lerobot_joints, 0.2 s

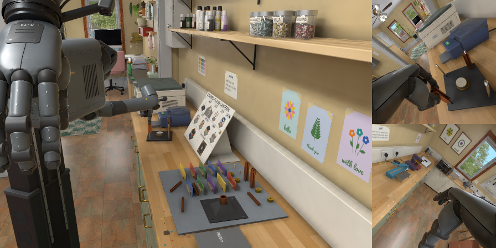R joints 62 114 -44 97 -100 91 -117, 479 -500 530, -1 0 -100, 50 -87 -1, 96, tips 17 -13 122, 29 106 123, 6 107 125, -18 107 121. L joints -35 13 50 102 -3 -82 80, 1 706 120, -2 3 -100, 65 -76 -3, 3, tips 16 -32 123, 25 -58 125, 6 -45 64, -14 -43 57. Torso joints 848. Base. Camera 740 -762 660, -31 89 -32, 94 33 0
{"right_j1.pos": 62.0, "right_j2.pos": 113.8, "right_j3.pos": -43.7, "right_j4.pos": 97.3, "right_j5.pos": -100.3, "right_j6.pos": 90.8, "right_j7.pos": -117.3, "right_grip.pos": 100, "right_thumb_x.pos": 16.9, "right_thumb_y.pos": -12.7, "right_thumb_z.pos": 121.9, "right_index_x.pos": 29.1, "right_index_y.pos": 106.0, "right_index_z.pos": 123.5, "right_middle_x.pos": 5.6, "right_middle_y.pos": 107.0, "right_middle_z.pos": 124.6, "right_ring_x.pos": -18.0, "right_ring_y.pos": 106.8, "right_ring_z.pos": 121.1, "left_j1.pos": -35.4, "left_j2.pos": 13.3, "left_j3.pos": 49.8, "left_j4.pos": 101.7, "left_j5.pos": -2.8, "left_j6.pos": -81.6, "left_j7.pos": 80.5, "left_grip.pos": 3, "left_thumb_x.pos": 16.0, "left_thumb_y.pos": -32.0, "left_thumb_z.pos": 123.1, "left_index_x.pos": 24.5, "left_index_y.pos": -58.3, "left_index_z.pos": 124.6, "left_middle_x.pos": 5.6, "left_middle_y.pos": -45.0, "left_middle_z.pos": 63.7, "left_ring_x.pos": -13.5, "left_ring_y.pos": -42.6, "left_ring_z.pos": 56.5, "t1.pos": 848.3, "forward.pos": 0.0, "left.pos": 0.0, "turn_left.pos": 0.0}

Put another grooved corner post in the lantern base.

{"right_j1.pos": 62.0, "right_j2.pos": 113.9, "right_j3.pos": -43.7, "right_j4.pos": 97.4, "right_j5.pos": -100.2, "right_j6.pos": 90.8, "right_j7.pos": -117.3, "right_grip.pos": 100, "right_thumb_x.pos": 16.8, "right_thumb_y.pos": -12.7, "right_thumb_z.pos": 121.9, "right_index_x.pos": 29.1, "right_index_y.pos": 105.9, "right_index_z.pos": 123.5, "right_middle_x.pos": 5.6, "right_middle_y.pos": 107.0, "right_middle_z.pos": 124.6, "right_ring_x.pos": -18.0, "right_ring_y.pos": 106.8, "right_ring_z.pos": 121.1, "left_j1.pos": -34.7, "left_j2.pos": 12.8, "left_j3.pos": 48.1, "left_j4.pos": 98.2, "left_j5.pos": -4.8, "left_j6.pos": -78.4, "left_j7.pos": 82.9, "left_grip.pos": 0, "left_thumb_x.pos": 22.0, "left_thumb_y.pos": -48.0, "left_thumb_z.pos": 119.1, "left_index_x.pos": 23.5, "left_index_y.pos": -42.3, "left_index_z.pos": 118.6, "left_middle_x.pos": 5.6, "left_middle_y.pos": -45.1, "left_middle_z.pos": 63.7, "left_ring_x.pos": -13.4, "left_ring_y.pos": -42.7, "left_ring_z.pos": 56.5, "t1.pos": 848.1, "forward.pos": 0.0, "left.pos": 0.0, "turn_left.pos": 0.0}
